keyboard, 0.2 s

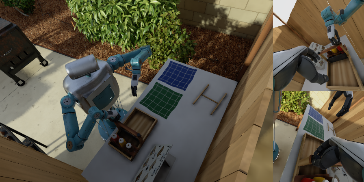R -332 1107 540, -5 100 -9, 90 8 44, 13, tips 15 31 124, 24 58 125, 6 60 125. L -157 1007 713, -3 97 -26, 10 26 96, 61, tips 15 -9 124, 21 -84 126, 4 -84 126. Base. Camera 1330, -12 81 58, 99 15 0

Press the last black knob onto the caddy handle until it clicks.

R> f3 x13 thumb 0 4 -2 index -1 -3 -1 middle 0 -2 -1 L> x1
